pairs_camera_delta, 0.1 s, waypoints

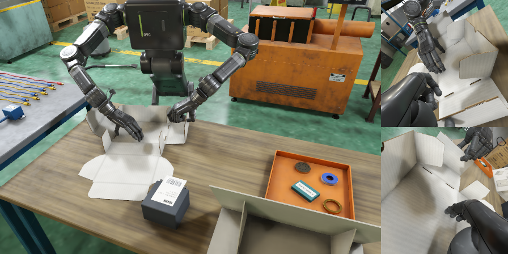R -276 36 1273, 8 83 56, 97 8 -25, 96, tips 15 -14 121, 21 106 124, 4 107 125, -12 106 122, -28 104 102. L -41 -18 1235, -6 81 58, 100 1 10, 29, tips 19 -17 107, 16 -79 109, 6 -44 74, -10 -40 66, -22 -39 60. Base. Camera 778, -4 -81 -59

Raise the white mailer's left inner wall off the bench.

R: position x=-2 y=+13 z=+16 rotation rx=+1.5 ry=-1.6 rz=+1.1 grip=-5 thumb thumb_x=-2 thumb_y=+6 thumb_z=+1 index index_x=+0 index_y=+0 index_z=+0 middle middle_x=+1 middle_y=-17 middle_z=+3 ring ring_x=+0 ring_y=+0 ring_z=+0 little little_x=+0 little_y=+0 little_z=+0 | L: position x=-19 y=-2 z=+4 rotation rx=+0.4 ry=+3.8 rz=+3.3 grip=+1 thumb thumb_x=-1 thumb_y=+1 thumb_z=+2 index index_x=+0 index_y=+0 index_z=+0 middle middle_x=+0 middle_y=+0 middle_z=+0 ring ring_x=+0 ring_y=+0 ring_z=+0 little little_x=+1 little_y=+0 little_z=-1 | base forward=+0 left=+0 turn_left=+0.1
